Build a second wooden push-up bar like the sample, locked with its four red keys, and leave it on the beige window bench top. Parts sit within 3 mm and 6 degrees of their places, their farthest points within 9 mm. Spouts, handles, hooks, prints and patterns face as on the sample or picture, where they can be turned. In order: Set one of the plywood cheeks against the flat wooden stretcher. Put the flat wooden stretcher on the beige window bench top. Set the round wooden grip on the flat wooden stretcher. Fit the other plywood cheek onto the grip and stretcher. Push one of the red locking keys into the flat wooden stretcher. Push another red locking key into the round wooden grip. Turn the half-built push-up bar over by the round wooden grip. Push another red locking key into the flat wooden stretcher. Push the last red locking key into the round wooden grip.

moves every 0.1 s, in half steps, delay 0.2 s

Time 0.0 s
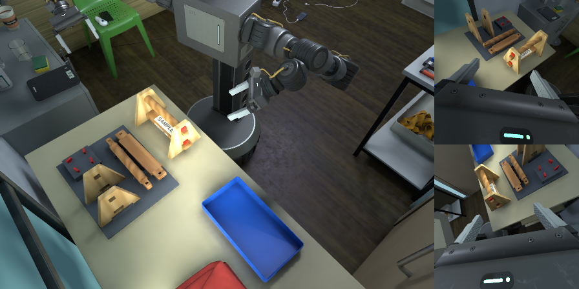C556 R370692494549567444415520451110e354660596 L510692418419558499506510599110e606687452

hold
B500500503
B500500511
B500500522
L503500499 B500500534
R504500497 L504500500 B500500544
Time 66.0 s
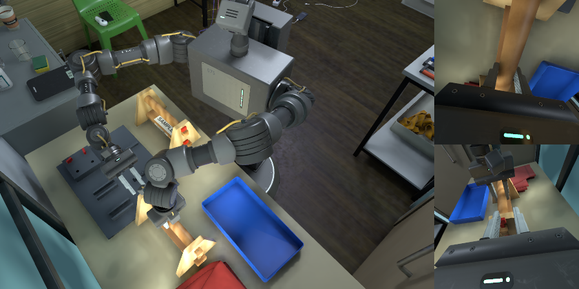C556 R437728358563537432427499432029e376696467 L462745338500600500573499569032e520659359

R499548502505500503500 L499504497
R498548499506500505500
R498546499507500508500 L498506495
R498544499509500509500
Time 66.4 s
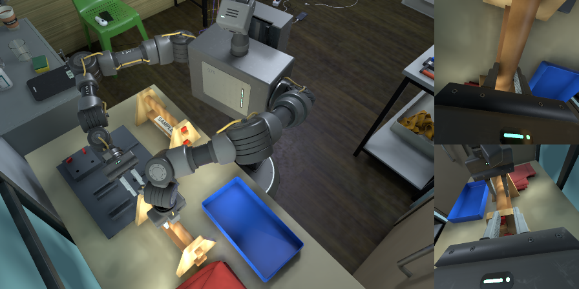C556 R437732358563537432427500432029e376698467 L462745338500600500573500569032e520659359

R498550499
R496552498510500507500 L498508495
hold
hold
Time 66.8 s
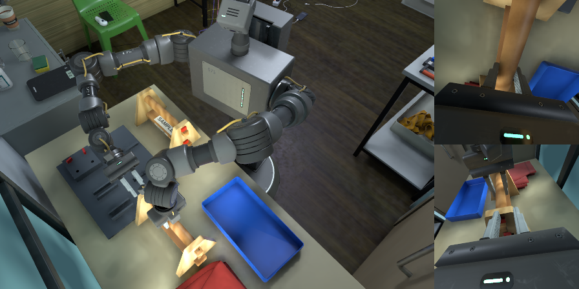C556 R437733358563538432427499431029e377698466 L462745338500600500573500569032e520659359

hold
R497524501505500503500 L499504497
R495500506503500499500 L501504498
R487488513504500504500 L500502500
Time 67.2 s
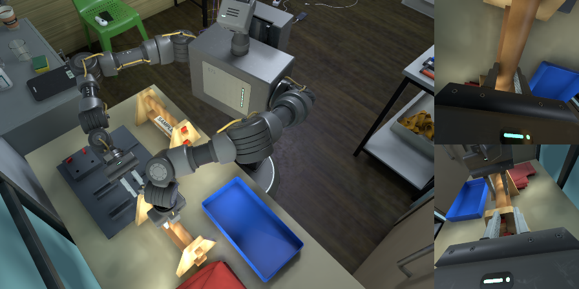C556 R437733358563538432427499431029e377699466 L462745338500600500573500569032e520659359

R474480525508500511509e493454523
R452476541514498516500e493436532
R432484555516496517500e491438545
R412500559515494514500e488460550
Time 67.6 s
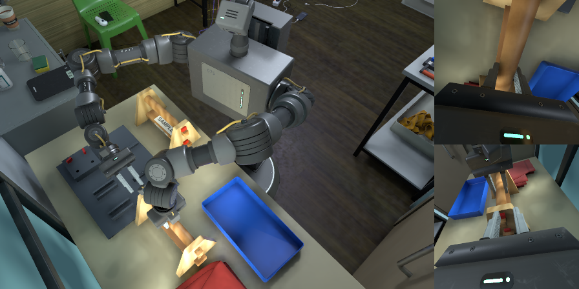C556 R433730362562542434427500431031e375696470 L462745338500600501573499569032e520659359

R402518556512492513500e488480546
R400526552511492510500e491484540
R397528553509492509500
R397528553509490509500
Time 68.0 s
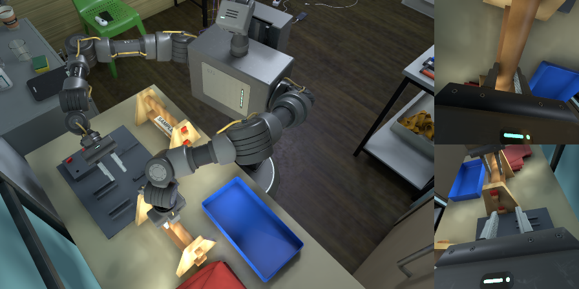C556 R412732375560555442431499428038e373686482 L462745338500600500573499569032e521659359

R400530552509490509500
R400532552510492512500
R400534552510492512500
R398534552508492511500
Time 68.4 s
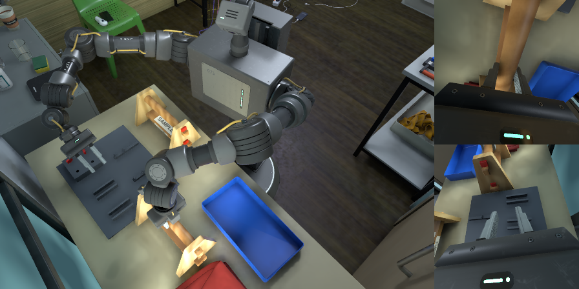C556 R393737385560561448435500424038e372684485 L462745338500600501573499569032e521659359

R401536551508490511500
R401540551508490511500
R404540548508492511500
R410540544509494509500
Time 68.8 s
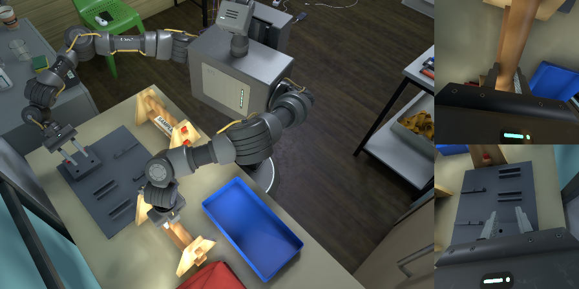C556 R370745397558568456441499419038e374681482 L462745338500600500573499569032e521659359

R425538538507494508500
R446530527505494507500
R468522515
R486510506
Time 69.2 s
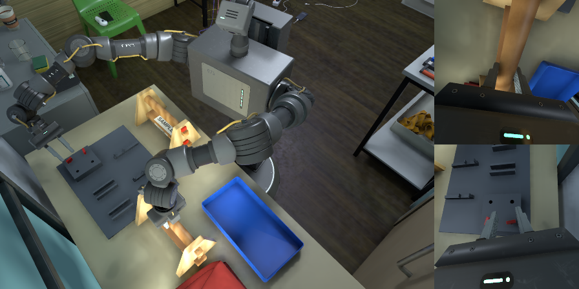C556 R354752406556573462444500417038e375685474 L462745338500600501573499569032e521659359

R495506502
hold
hold
hold
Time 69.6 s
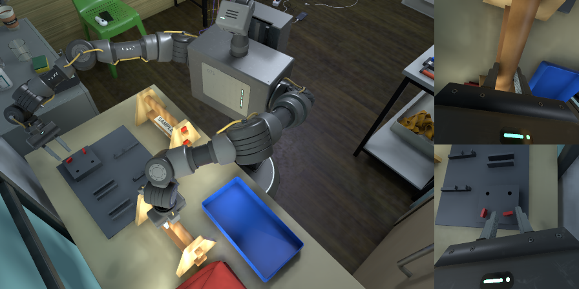C556 R352753406556574463445500417038e375686473 L462745338500600501573499569032e520659359

hold
R502510501 L500488500
R502520501502498501500 L500472500
R502526501 L501456498
R502524501 L500446500
R502522501 L502438501497500501500
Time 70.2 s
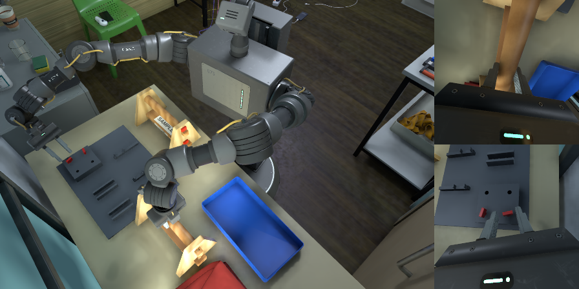C556 R352756406556574464445500416038e375688472 L462742338501600501573499569032e520657361

R500518500499500502462 L499442502
L499454502
L499468502500498500500
L500480500500484500500
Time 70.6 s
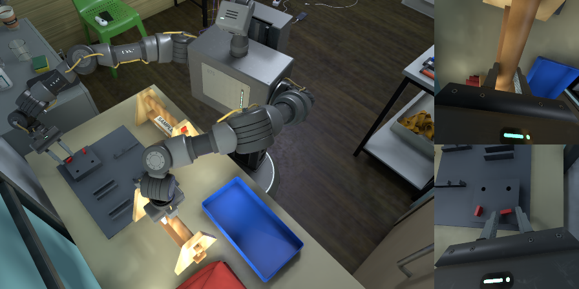C556 R352760406556575464445500416028e375690472 L462731338500600500573500569032e520651365

R501500503 L502490501500468500500
L502496501500446500500
L502496501499428502500
R502500501 L502496501499410502500e503506490
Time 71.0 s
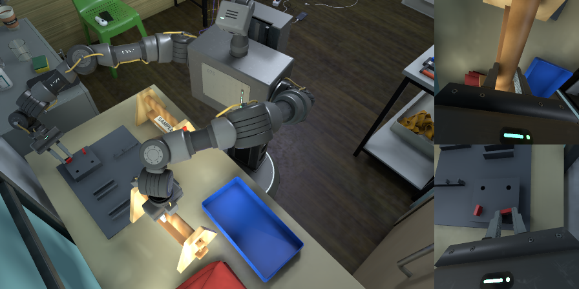C556 R352760406556575464445500416023e375690472 L462729338501600500561500580032e520652365

L501496503500400500500e502500496
R502494501500508500500 L501494503500392500500e499498502
R502486501500516500500 L499494502500392500500e498498504
R501472503500518500500 L502494501500390500500e501496503
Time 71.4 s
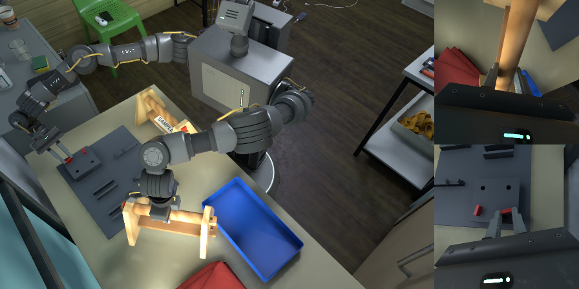C556 R352760406555575463445500416023e375690473 L462729338500600500496500600032e520653363

R501458503500512500500 L502494501498390499500e501496503
R501454503500506500500 L504494502498390499500e502498501
R505454498 L501494503500388500500e502500501
R520468492 L502494501500390500500e502498501
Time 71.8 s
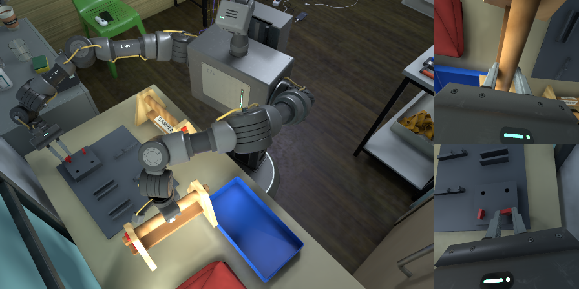C556 R352754406551575458436500423023e374684479 L462729338501600500425500567032e520653363

R539484486500502500500 L501496503500392500500e501496503
R564492476500504500500 L501496503498396499500e500496504
R585492469498504499500 L501494503500402500500e501498503
R600488461498504499500 L502494501500416500500e500500500
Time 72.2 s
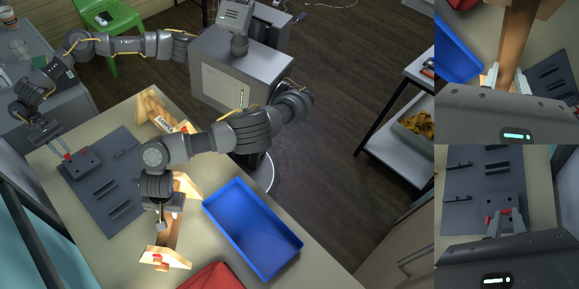C556 R357749404551575457435500424023e373680483 L462729338500600500400500492032e520653363

R607488457500506500500 L502494501500432500500e501496503
R609490456 L502494501500454500500
R608492458499504497500 L502496501500474500500
R608494458499506497500 L502508501498488499500
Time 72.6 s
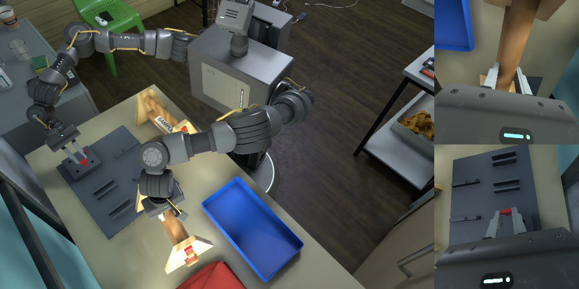C556 R378747395549575455433500426023e373680486 L462729338500600500421501439032e520653363

R608498458498506499500 L501520503
R609500456500504500500 L501526503500498500500e505512489
R610500455500504500500 L502528501e508512488
R605500456498506499500 L503528499e504514488
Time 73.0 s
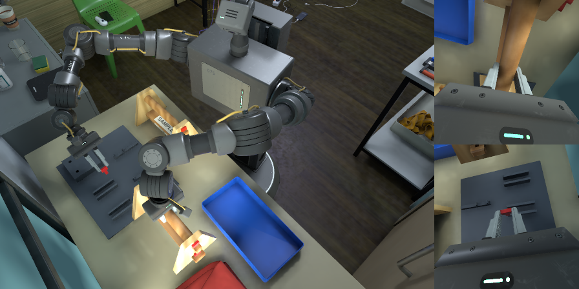C556 R398747388548574454430500428023e373681484 L462731338501600500426500433032e520655362

R601504459 L502528501e504518488
R585506460 L499528502e500516491
R570508459500502500500 L499528502500500500500e503516490
R554510460 L502524501e500514491
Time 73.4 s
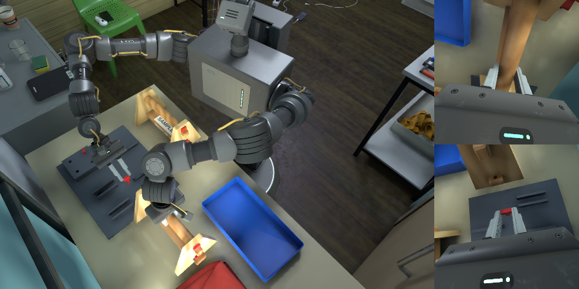C556 R422747378547574452428500431023e377682471 L462739338500600500427500432032e521659359

R542510465 L502518501e501510494
R532508471 L501506503e502504496
R523506480 Le500500500
hold
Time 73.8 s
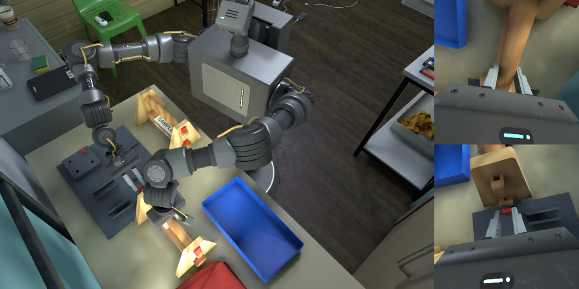C556 R432750369546574452427500431023e381683461 L462745337500600500427500432032e521661357

R502500496
R500498500
hold
hold
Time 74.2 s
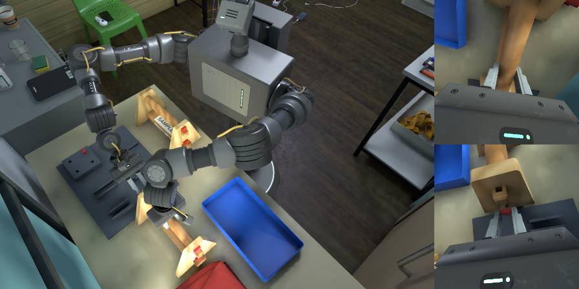C556 R434750367546574451427500431023e382683459 L462745338501600500427500432032e521661357

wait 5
R508500493
R516502486499502502500 L502500501
R520504483
R517504484
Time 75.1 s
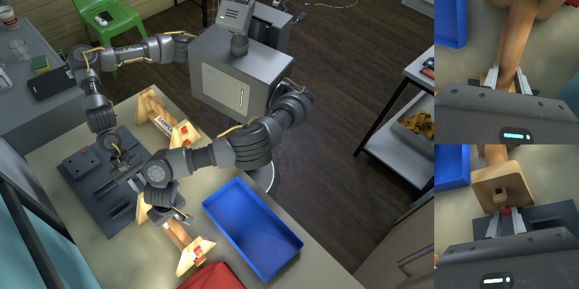C556 R436750366546574451427500432023e383683458 L462745338500600500427500432032e521662357

R513504488
R509506491
R504508496
R503510499502502501500
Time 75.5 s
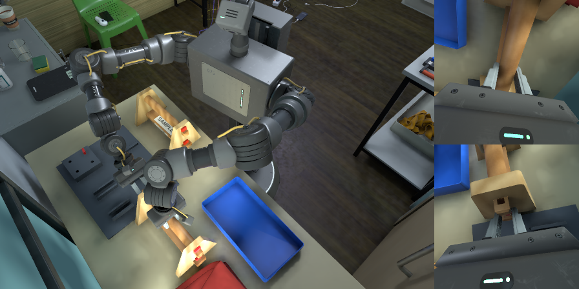C556 R439751363545574451427499432023e385684455 L462745338500600500427500432032e521662357

R501512503
R501516503504500502500
R500520504
R500522504504500502500
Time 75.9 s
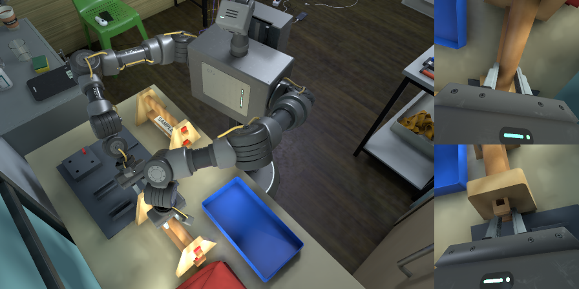C556 R439753363544575451426500432023e385685454 L462745338500600500427500432032e521662357

R498510504502500501500
R499496502501500498510
R500494500500500500506
hold
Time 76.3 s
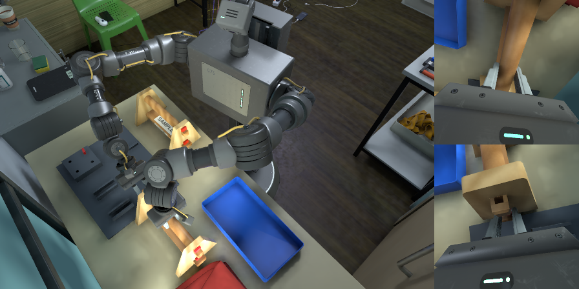C556 R439755363545575451426500433023e385686454 L462745338500600500427500432032e521662357

R500496500500498500500
hold
R499494502493500492500
R502490501485500486500
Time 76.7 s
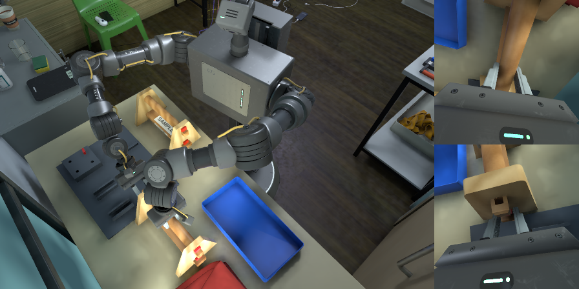C556 R439754363545575451427500432029e385686454 L462745338500600500427500432032e521662357

R502488501479500480500
R500484500475500478500
R499484502474500476500
R500482500472500475500
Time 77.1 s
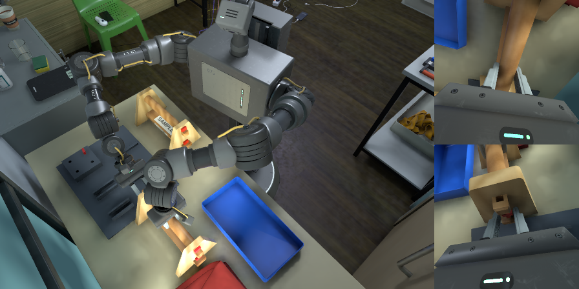C556 R439752363554561442427500432029e380694461 L462745338500600500427500432032e521662357

R500486496472500475500e483560534
R498490490472500475500e490560524
R492494485474500476500
R488496485477500479500
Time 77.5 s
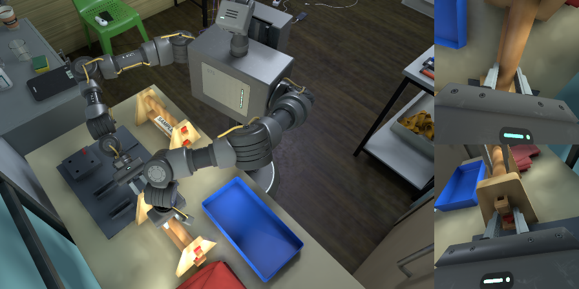C556 R439749362562539432426500432029e376706468 L462745338500600500427500432032e521662357

R489498486481500484500
R494502490488500489500
R498508495
R499514497
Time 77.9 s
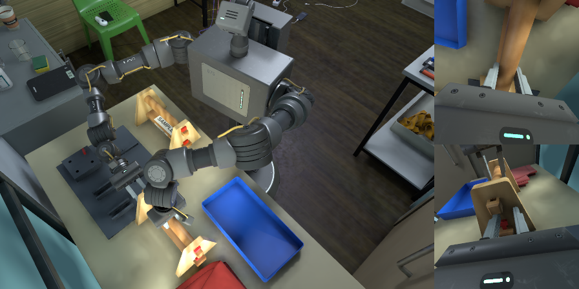C556 R437748359566523428427500432029e376714469 L462745338500600500427500432032e521662357

R502524501502500501500 L500500500
R501530503504500502500
R499534502 L498500499
R499540502
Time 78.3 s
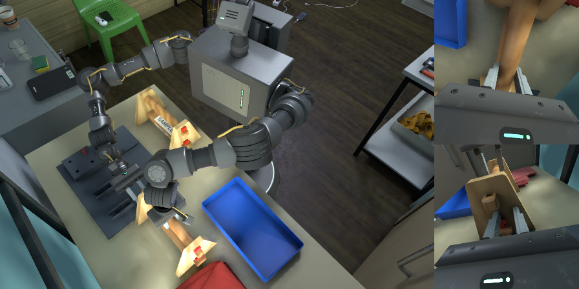C556 R437751359566521428427499432029e377717469 L462745338500600500427500432032e521662357

R497540501504500504500 L499502497
R496540503507500508500
R498542504 L497504496
R498548504510502507500
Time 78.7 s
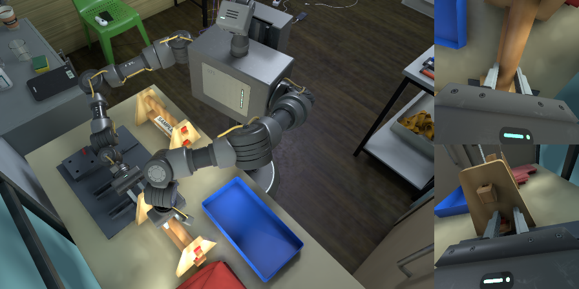C556 R437755359566521428427499432029e377719468 L462745338500600500427500432032e520662357

R496550503
hold
hold
R496522503507500504500 L499502497
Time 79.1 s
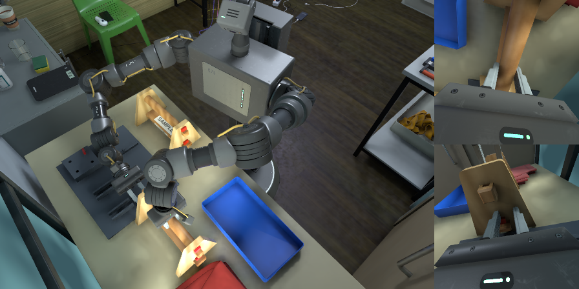C556 R437755359566521428426499432029e378720469 L462745338500600500427500432032e520663357

R493498505502500501500 L500500500
R484486514504500504500
R476476526508500511509
R461470541515506514500
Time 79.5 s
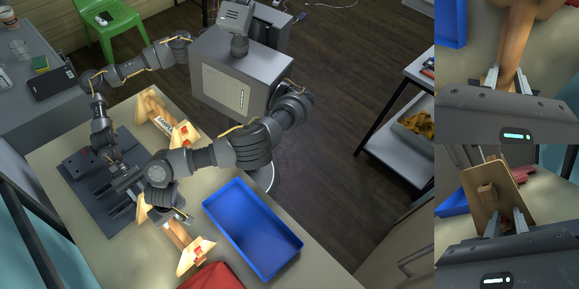C556 R436755360566520428426501432029e377721470 L462745338500600500427500432032e521662357

R449474548520514514500e475430554
R446482545519524512500
R451490536516532508500
R455496531515536505500
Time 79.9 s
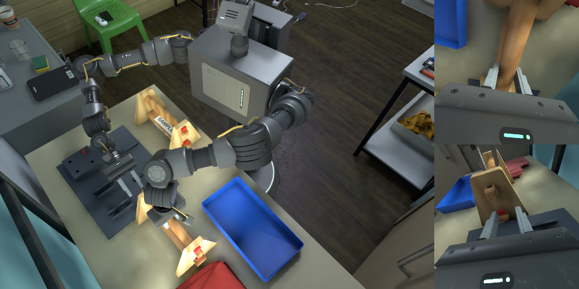C556 R427749368559533426422501438038e373710478 L462745338501600500427501432032e521662357

R452492529515536505500
R453494532515536505500
R453492532515536505500
R454494533515536505500
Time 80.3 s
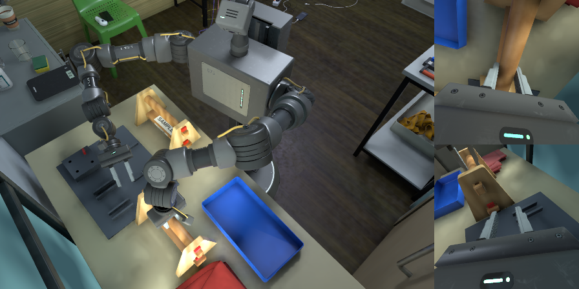C556 R416747375534545418407503463038e369702490 L462745338500600500427500432032e521662357

R452494534515538505500e499460520
R452494534513538505500
R452494534514538503500
R453498535515536501500
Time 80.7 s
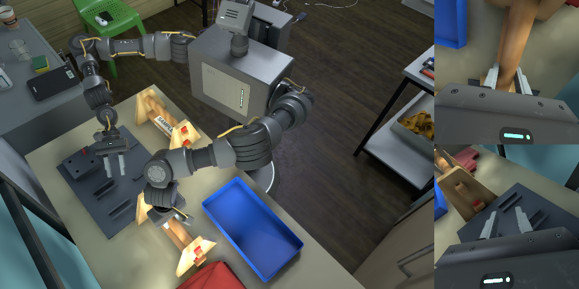C556 R406746382510554417401502489038e369695495 L462745338500600500427500432032e521662357

R455500536515536501500
R452500537516538499500
R454500537515538496500
R454504537516538495500
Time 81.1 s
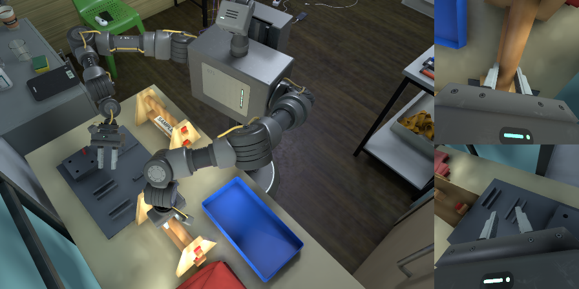C556 R396746390489563423401502516038e370688495 L462745338500600500427500432032e521662357

R456506538516536495500e510460480
R456506538514538494500e512460477
R456506538514538494500e512464477
R456506538515538492500e512470477
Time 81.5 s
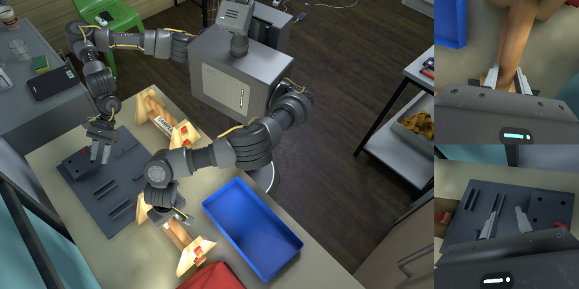C556 R386746398473571435409503542038e371681493 L462745338500600500427500432032e521662357

R456504538515538492500e513468479
R457506541515538492500
R460508540514536494500
R460514540513538493500e508480484
